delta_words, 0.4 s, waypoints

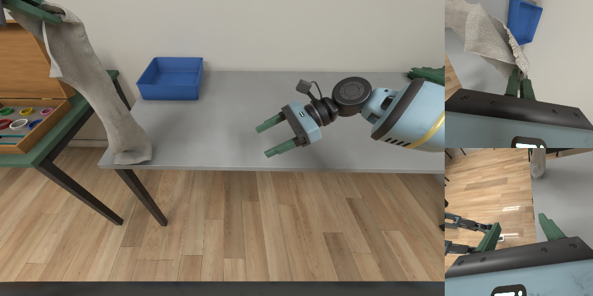R 115 333 322, -82 56 -10, -12 -1 99, 80. L -319 72 396, 26 58 78, 1 -80 59, 6. Base. Head 0 49. Camera 516, 0 75 66, 100 0 0

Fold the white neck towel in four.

R right 0 L up 26 near 28 tipaway 3 open 1 B500500500 E500499
